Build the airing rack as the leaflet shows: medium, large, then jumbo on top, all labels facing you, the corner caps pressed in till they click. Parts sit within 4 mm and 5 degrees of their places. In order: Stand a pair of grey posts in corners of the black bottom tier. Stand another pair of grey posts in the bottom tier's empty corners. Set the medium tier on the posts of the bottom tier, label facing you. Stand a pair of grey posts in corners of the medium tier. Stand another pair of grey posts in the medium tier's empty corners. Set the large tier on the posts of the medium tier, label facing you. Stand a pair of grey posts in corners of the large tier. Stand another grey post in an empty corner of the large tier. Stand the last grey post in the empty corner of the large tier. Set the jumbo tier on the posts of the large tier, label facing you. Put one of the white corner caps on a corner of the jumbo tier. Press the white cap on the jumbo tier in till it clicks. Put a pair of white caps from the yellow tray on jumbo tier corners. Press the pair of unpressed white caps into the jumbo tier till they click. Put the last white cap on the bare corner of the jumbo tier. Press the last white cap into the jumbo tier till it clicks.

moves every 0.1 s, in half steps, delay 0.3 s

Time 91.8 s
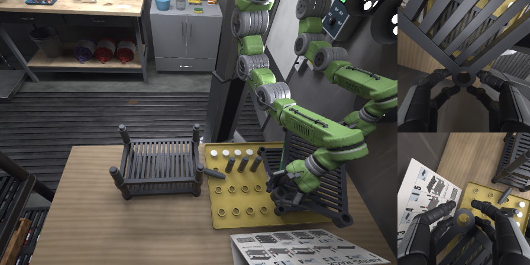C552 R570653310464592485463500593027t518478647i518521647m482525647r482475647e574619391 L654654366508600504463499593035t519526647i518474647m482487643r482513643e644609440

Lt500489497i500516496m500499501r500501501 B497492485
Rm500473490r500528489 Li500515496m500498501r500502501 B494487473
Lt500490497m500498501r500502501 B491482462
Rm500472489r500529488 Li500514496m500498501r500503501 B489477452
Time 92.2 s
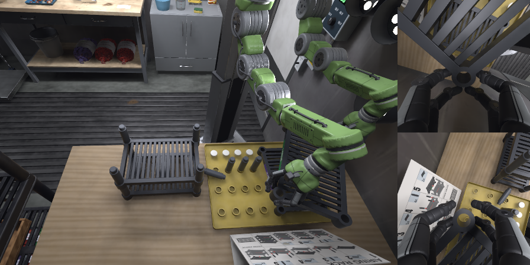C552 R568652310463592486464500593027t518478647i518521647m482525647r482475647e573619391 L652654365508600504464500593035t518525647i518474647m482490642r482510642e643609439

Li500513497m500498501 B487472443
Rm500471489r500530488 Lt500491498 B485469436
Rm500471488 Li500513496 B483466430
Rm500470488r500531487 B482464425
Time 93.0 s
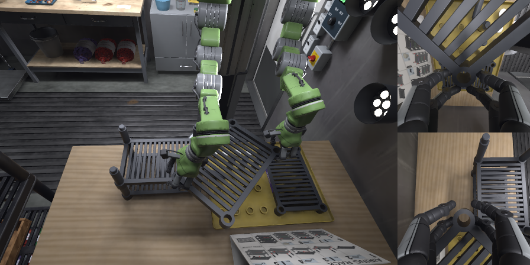C552 R480653328461592499496500600027t518478647i518521647m482525647r482475647e516619401 L577654352509600501496499600036t518526647i518474647m482487644r482513644e598609426

Rm500468486 Lm500499500 B482464425
Rr500534485 B484467431
Rm500467486 Lt500490497i500513496m500501500r500499500 B485470437
Rr500535485 B487474445
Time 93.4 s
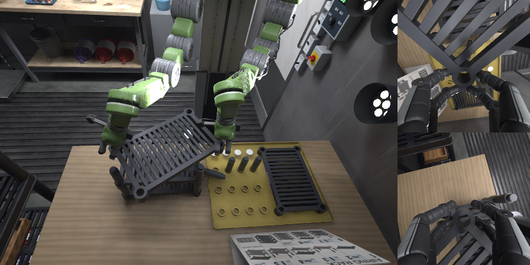C552 R424653358462592508520500598027t518478647i518521647m482525647r482475647e476619420 L525654358509600499520499598036t518526647i518474647m482486644r482514644e562609425

Rm500466485 Li500514496 B490478454
Rr500536484 B492483464
Rm500465485 B494488475
Rm500465484 B497493486
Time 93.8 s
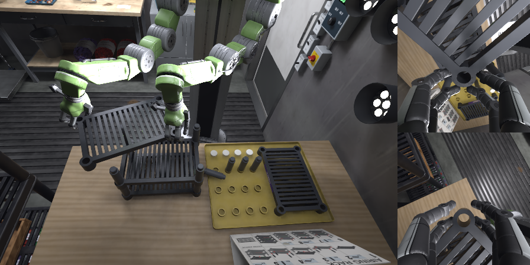C552 R387653389464592514537500593027t518478647i518521647m482525647r482475647e448619442 L486654372509600497537500593035t518526647i518474647m482486644r482513644e533609430

Rm500464484r500537483
Li500513496r500501500
Rm500464483r500538483
Rm500463483r500538482 L502496503
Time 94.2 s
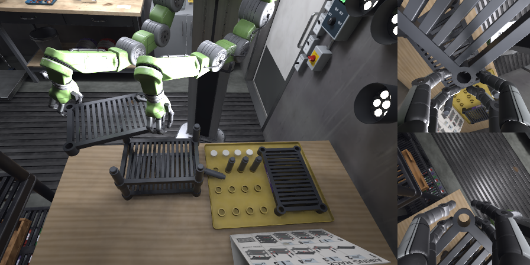C552 R375653402465592517543500590027t518478647i518521647m482525647r482475647e438619453 L473654378509600496543500590035t518526647i518474647m482487644r482513644e521609434

hold
Rm500462482
hold
hold
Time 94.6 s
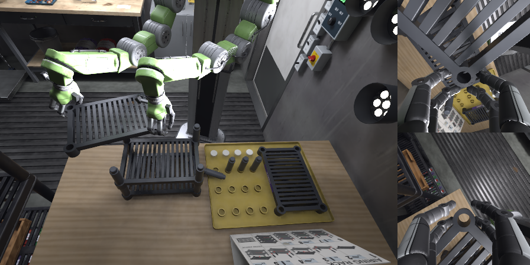C552 R377653400465592517543500590027t518478647i518521647m482525647r482475647e438619453 L474654377508600497543500590035t518526647i518474647m482487644r482514644e521609434

hold
R520496493499500498500 L518496491499500498500
R534498485498502497500 L533496481498502497500
R554498475496502495500 L552496467495502494500
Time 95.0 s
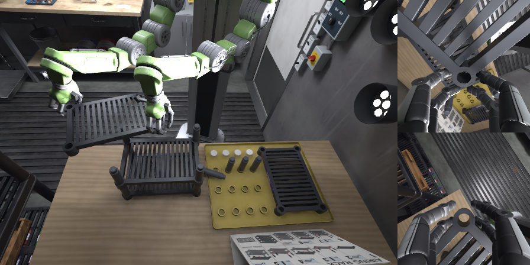C552 R376653401465592517543500590027t518478647i518521647m482525647r482475647e438619453 L473654378509600496543500590035t518526647i518474647m482487644r482514644e521609434

R571496468497504492500e513496491 L567496456495504489500e516496481
R580496466495506489500e522490479 L572496450493506488500
R581496468495506489500e521486482 L573496447493506488500
R581500475493508488500 L571498445492508486500
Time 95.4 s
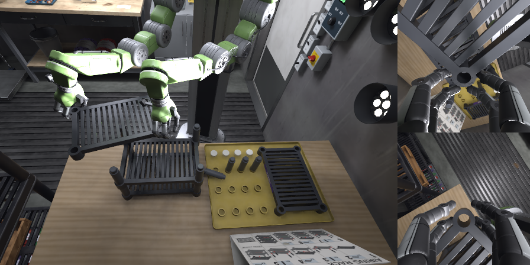C552 R384653397468593516544500590027t518478647i518521647m482525647r482475647e440619452 L481654372513599494544500590035t518526647i518474647m482487644r482514644e523610433

R581500482492512486500 L569498445491512487500
R585502494492516486500 L566500444491516487500
R588504505491520484500 L562500442491520487500
R585506512488522484500 L557502443492522489500m500501500r500499500
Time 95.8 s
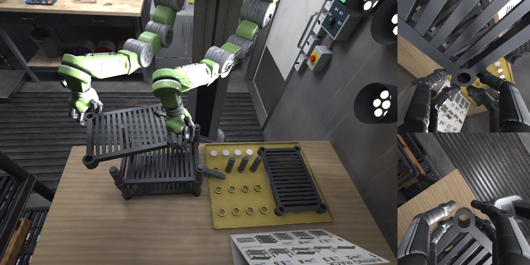C552 R401654390476596513549500587027t518478647i518521647m482525647r482475647e446618449 L496654359522597488549499587035t518526647i518474647m482487644r482514644e527610428

R581506515488520484500 L549504449490522490500
R562508514492516489500 L537506463492518493500
R542508509494510492500 L523508478494512495500
R521506505498506494500 L510506490
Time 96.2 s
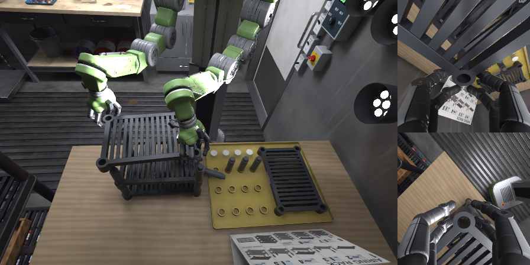C552 R419656390488599508562501579027t518478647i518521647m482525647r482475647e452619453 L509655346528594480561499579036t518526647i518474647m482487644r482514644e531615424

R508504504 L503504498
Lt500491497m500498500r500501500
L501498504i499512496
Li499512497
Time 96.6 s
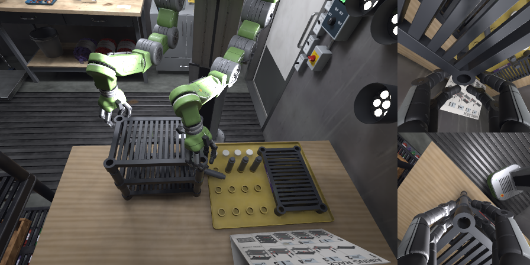C552 R426658391493600506567500574027t518478647i518521647m482525647r482475647e455621457 L513657341529592474567500574036t518526647i518474647m482487644r482513644e533618422

Lt500489497i499514496m500501499r500499499
Lt500487496i499518495m500505498r500495498
R502496503 Lm500506498
Li499519494r500496499
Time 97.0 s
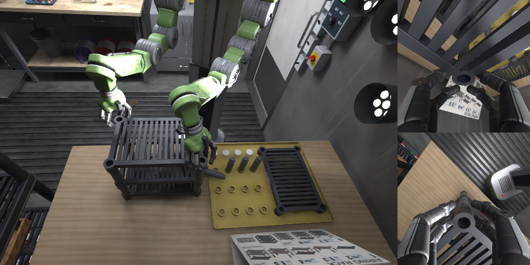C552 R426658391493600506567500574027t518478647i518521647m482525647r482475647e455621457 L513657341529592474567500574036t518526647i518474647m482486644r482514644e533618422

Li499518495m500502500
Li499517495m500499500r500501500
Lt500489497i499515496m500497501r500503501
Lt500490497i499514496m500496501r500504501
L502496506i499513497m500496502r500504502
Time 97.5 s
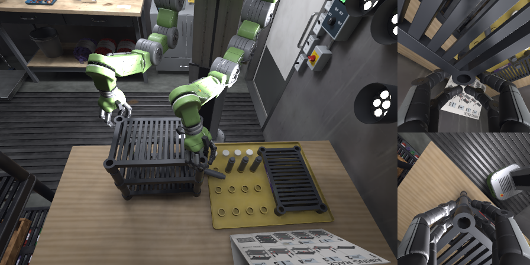C552 R426658391493600506567500574027t518478647i518521647m482525647r482475647e455621457 L513657341529592474567500574035t518525647i518474647m482491642r482509642e533618422

Li499514496m500498501r500502501
Lt500488497i499516496m500501500r500498500
Li499517495m500503499r500497499
Li499516495m500502499r500498499
R502498503 L502500506t500489497i499515496m500500499r500501500
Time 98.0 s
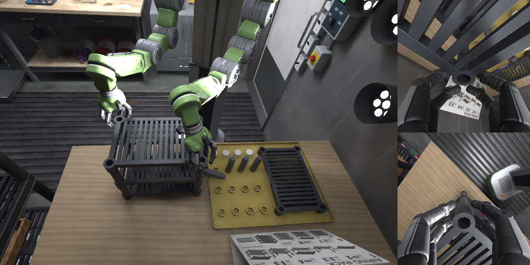C552 R426658392493600506567500574027t518478647i518521647m482525647r482475647e455621457 L513657341529592474567500574035t518525647i518474647m482488643r482512643e533618422

R499504506 L500506507t500491497i499513496m500497501r500503501
R499508506 L498510507i499512497m500496502r500504502
R501512504e497508500 L499514506i499512497r500503501
R502514503e500504500 L501516504i499513496m500499500r500501500
R502514503e500504500 L504516505t500490497i499514496m500502499r500498499
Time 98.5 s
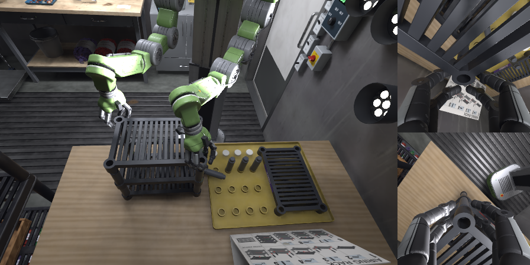C552 R426659392493600506567500574027t518478647i518521647m482525647r482475647e455622457 L513658342529592474567500574036t518525647i518474647m482488643r482513643e533619423

R502512503t500496500i500504500m500465483r500535483e499504498 L502514503t500495499i500507499m500501500r500499500
R502510503e500504500 L502514503t500500501i500500501m500500501r500500501
R502506503 L502508503t500501500i500499500m500498501r500502501
R502502503r500534484 Lt500502499i500499499m500497500r500503500
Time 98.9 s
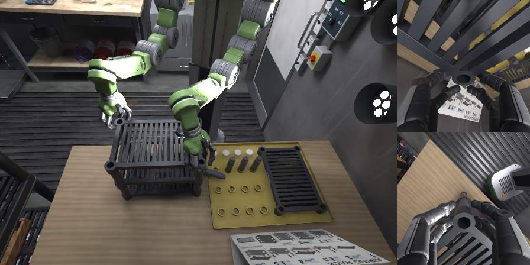C552 R425663392493600506567500574027t518478647i518522647m482525647r482475647e455623458 L513662342529592474567500574036t518525647i518474647m482487644r482514644e533620423

Rm500466484 L504502505t500501499i500499499
hold
hold
Rr500533484
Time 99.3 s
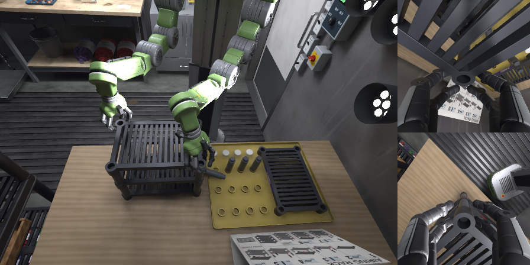C552 R425665392493600506567500574035t518474647i518525647m482525647r482475647e455624458 L512663342529592474567500574040t518528647i518472647m482485644r482515644e533621423

Rt500498500i500502500m500469485r500531485 Lt500503500i500497500m500497500r500503500
Rt500492500i500508500m500475488r500525488 Lt500509500i500492500m500485502r500515502
Rt500487500i500513500m500482490r500518490 Lt500512500i500488500m500479502r500520502
Rm500484492r500516492 Lt500508500i500492500m500482502r500518502
Rm500486493r500513493 Lm500489501
Rm500489495r500511496 Lr500505500
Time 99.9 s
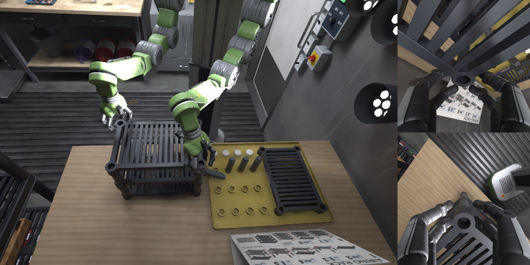C552 R425665392493600506567500574040t518472647i518528647m482525646r482475646e455624458 L513664342529592474567500575046t518531647i518469647m482480645r482520645e533622424

Rm500491496r500509497
Ri500501500m500493498r500507498
Rm500495499r500504499 Lm500499500r500501500
Rm500498500r500502500
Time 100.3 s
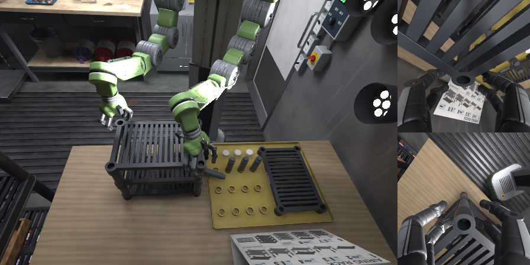C552 R425665392493600506567500574061t518461647i518538647m482526644r482474644e455624458 L513664342529592474567500575062t518539647i518461647m482462647r482538646e533622424

Rm500500501r500499501
Rm500502501r500497501
Rm500504501r500495501
Rm500506502r500493502
Rm500509502r500491502
Rm500508501r500493501
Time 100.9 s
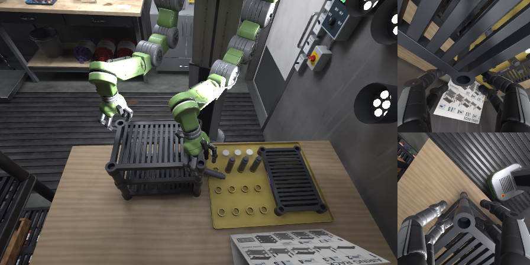C552 R425664392493600506567500574061t518461647i518539647m482528645r482472645e455624458 L513664342529592474567500575062t518539647i518461647m482461647r482539646e533622424

Rr500495500
Rm500503500
hold
hold
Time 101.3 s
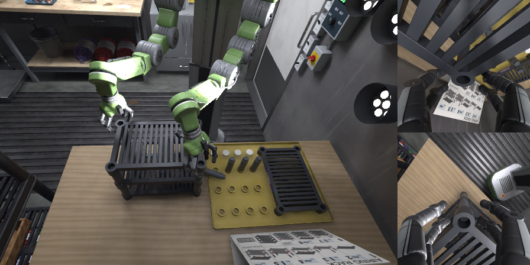C552 R425664392494600506567500574061t518461647i518539647m482536647r482464647e455624458 L513664342529592474567500575062t518539647i518461647m482461647r482539646e533622423

R502482503500496503500 L502486503
R502468503498492504500e506474501 L502472503501498502500e498492494
R504460502494484509500 L501460502502494506500
R504462502493476515500 L503456500503488510500
R503470500491470519500 L506462501503482515500
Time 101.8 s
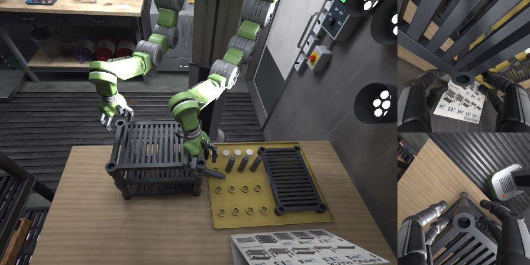C552 R425663392493600506566500575061t518461647i518539647m482539647r482461646e456623458 L513663342529592474567500575062t518539647i518461647m482461647r482539646e533621423

R503478500490468517500t500503500i500497500m500497500r500503500 L510474503506478518500t500497500i500503500m500503500r500497500
R506486501490468517500t500505500i500495500m500495500r500505500 L518486507505476521500t500495500i500505500m500505500r500495500
R509488498489468518500t500505500 L525494511504476522500
R518488494490466517500t500505500i500495500m500495500r500505500 L536502516504476522500t500495500i500505500m500505500r500495500
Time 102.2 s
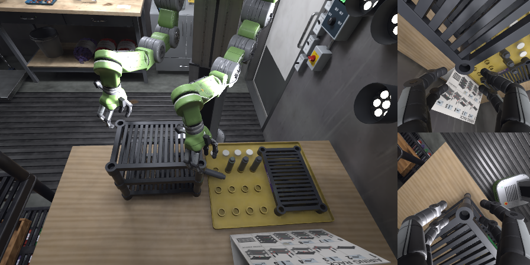C552 R425656391483599499553510584061t518461647i518539647m482539647r482461646e459621461 L512655342525594478560503580062t518539647i518461647m482461647r482539646e534616421

R530484490493464515500t500501500i500499500m500499500r500501500e510514507 L543504518504478522500t500499500i500501500m500501500r500499500e543510511
R545482487498464514500t500508499i500489498m500489498r500511498 L548510522502478523500t500492499i500512498m500511498r500489499
R559482482499464513500t500502500i500498500m500498500r500502500 L551512522501476522500t500498500i500503500m500502500r500498500
R569482476502464513500t500506499i500492499m500492499r500508499 L554514523501476522500t500494499i500509499m500508499r500492499
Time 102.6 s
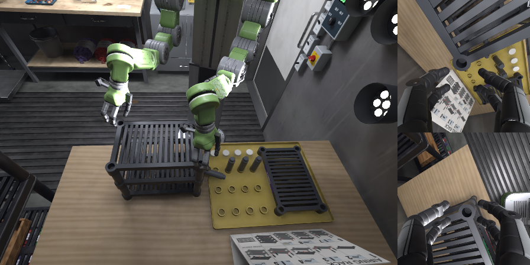C552 R427653390473595486529522593052t518466647i518534647m482534647r482466646e463627467 L517654343513598484544508589052t518534647i518466647m482466647r482534646e540616420

R578480470507464512500t500498500i500502501m500502501r500498501 L555514524501476522500t500502501i500497501m500498501r500502501
R586478469511466515500 L556518526501476522500
R592478467512466516500 L556522526501476522500t500502500
R596482469511466515500i500502500m500502500 L556524526502478523500m500498500
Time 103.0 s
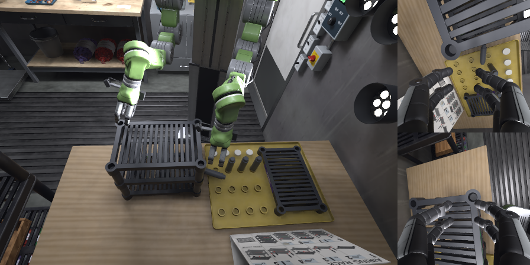C552 R438649386468592477500524597041t518471646i518528646m482528646r482471646e468627468 L527656348499599486527514595041t518529646i518472646m482472646r482528646e550621426

R599486472509466516500 L556524526502478523500
R599490477506466515500 L556526526503476520500
R600496481505464514500 L556528526503476520500
R600502484502464513500 L555530527501476522500
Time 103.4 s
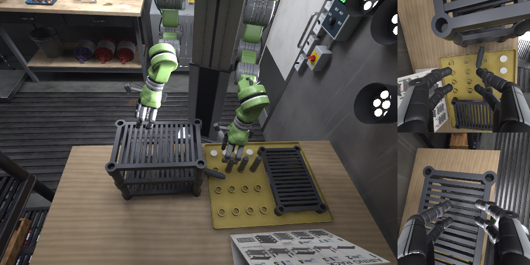C552 R457645378464590477473514595044t518469646i518530647m482530647r482470646e477622463 L538661353485598485507516598044t518530646i518470647m482470647r482530647e561628433

R599506487499464513500 L555532527501476522500
R600510491498464511500 L555534527501478522500
R600512494497462510500 L555534527501478522500
R599518497494462509500 L552534527501476522500
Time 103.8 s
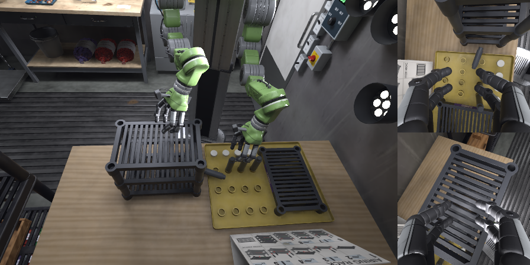C552 R479645373460587471448505585045t518469646i518530647m482530647r482470646e488620461 L550667358472594482487515598045t518530646i518469647m482470647r482530647e569635442

R598522498493462508500 L552534527499476523500
R597524501493462508500 L552536527499476523500
R597528503492462506500e525508527 L552536527498476521500e516536538
R596532506491462504500 L552536527495476521500e513534538
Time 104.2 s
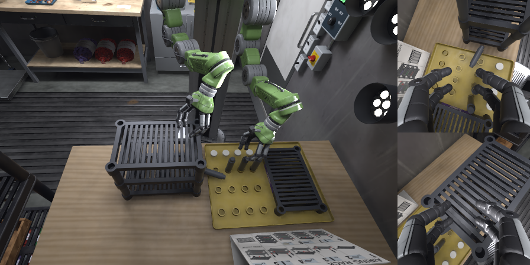C552 R501647371463583458427501568045t518469646i518530647m482530647r482470646e496623463 L562674363460589476468510594045t518530646i518469647m482470647r482530647e575641451

R594538506491462502500 L550538528495476521500
R591548505491462502500 L546536526494478519500
R586560506490462503500 L542536524495480516500
R578572505490464503500 L533534518495484514500
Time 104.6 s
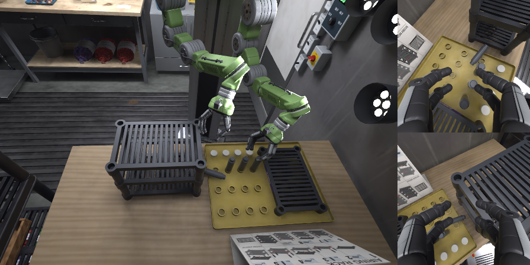C552 R523654370472579445411500545045t518469646i518530647m482530647r482470646e502626468 L573682368451581467450505587045t518530646i518469647m482470647r482530647e579648460

R568584505491466502500 L522526513496488508500
R552594504492470499500 L512516509498492504500
R538600504493476498500 L502508506
R520588503496482498500 L500502503
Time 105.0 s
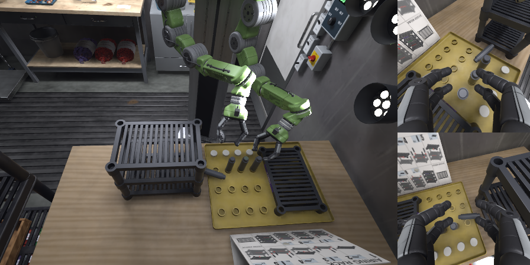C552 R543666371486574434402499519045t518469646i518530647m482530647r482470646e505634473 L582690372446572457438501578045t518530646i518469647m482470647r482530647e579652467

R508570501497488500500 L500502503
R501546502497494500500 L500500503
R498524504
R498508504
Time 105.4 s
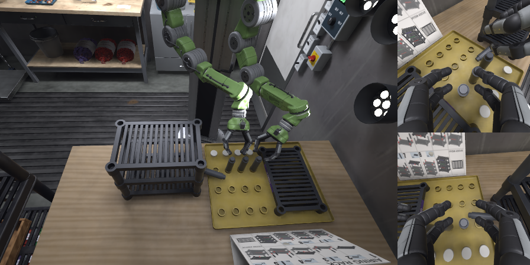C552 R552686371499571430400500501045t518469646i518530647m482530647r482470646e505641475 L584693373447571454435500576045t518530646i518469647m482470647r482530647e579653469

R497502502 L500498503498500501500
hold
hold
hold
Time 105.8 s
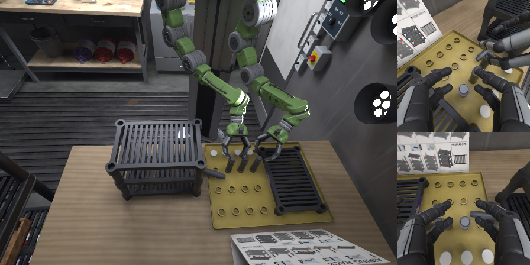C552 R553693371501571429400500499045t518469646i518530647m482530647r482470646e504644476 L584693373447571454435500576045t518530646i518469647m482470647r482530647e579653469

L497498502
hold
R495498504 L494498502
R494498502 L494498502
hold
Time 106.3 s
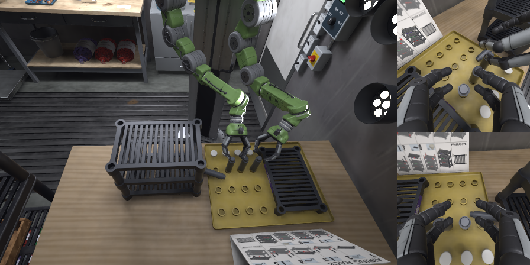C552 R553693371501571429400500499045t518469646i518530647m482530647r482470646e504644476 L584693373446570454435500576045t518530646i518469647m482470647r482530647e579653469

hold
R497500502 L498500501
R497512502 L500512503
R498528501 L498528504
R498542501 L498542504
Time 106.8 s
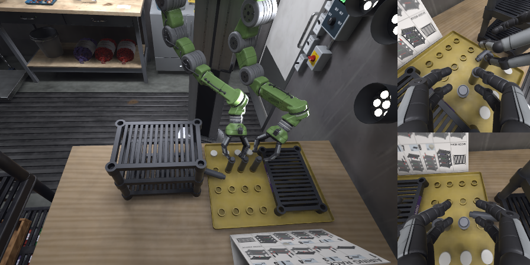C552 R552693371501571429400500499045t518469646i518530647m482530647r482470646e504644476 L583693373446571454435500576045t518530646i518469647m482470647r482530647e579653469

R498548501t500502500i500497500m500497500r500503500 L500548503t500498501i500504500m500503500r500496500
R498538501t500507500i500492500m500492500r500508500 L500538503t500492501i500506500m500508500r500494500
R498522504t500502501i500498500m500498500r500501500 L500522503t500490500m500510500
R498508504t500508498i500488497m500488497r500512497 L500508503t500494500i500506500m500505500r500494500
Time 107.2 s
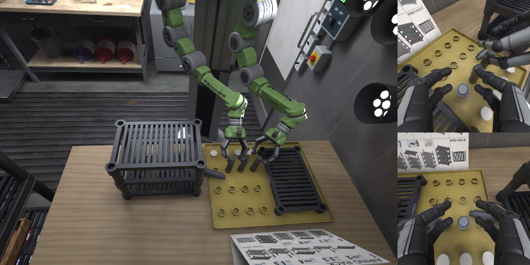C552 R552699370501571429400500499045t518469646i518530647m482530647r482470646e504645475 L583699373446570454435500576045t518530646i518469647m482470647r482530647e579655469

Rt500501500i500498500m500498500r500502500 Lt500497500i500506500m500504500r500495500
Rt500504500i500496500m500496500r500504500 Lt500495498i500508498m500507498r500492498
Rt500502501i500499501m500502501r500497501 Lt500490496i500514495m500515495r500485495
Rt500504500 Lt501500500i500501500m500503500r500497500
